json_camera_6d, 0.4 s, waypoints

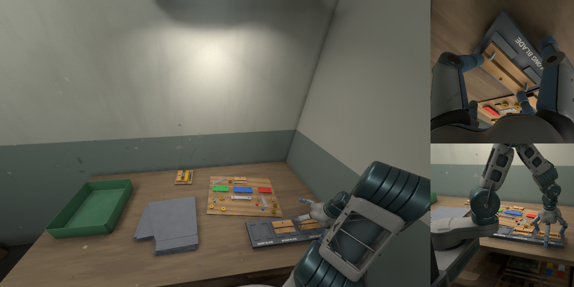R 485 391 737, -4 63 77, -100 5 -9, 98, tips 0 -58 157, 98 0 156, 0 59 158, -98 0 156. Base. Camera 773, 0 -85 -52
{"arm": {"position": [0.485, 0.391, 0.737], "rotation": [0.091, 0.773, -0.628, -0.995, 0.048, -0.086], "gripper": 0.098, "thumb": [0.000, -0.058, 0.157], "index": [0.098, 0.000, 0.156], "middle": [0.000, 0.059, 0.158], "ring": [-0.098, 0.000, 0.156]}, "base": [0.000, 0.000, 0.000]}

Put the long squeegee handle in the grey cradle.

{"arm": {"position": [0.485, 0.394, 0.737], "rotation": [0.091, 0.773, -0.628, -0.995, 0.048, -0.085], "gripper": 0.083, "thumb": [0.000, -0.042, 0.155], "index": [0.098, 0.000, 0.156], "middle": [0.000, 0.033, 0.153], "ring": [-0.098, 0.000, 0.156]}, "base": [0.000, 0.000, 0.000]}
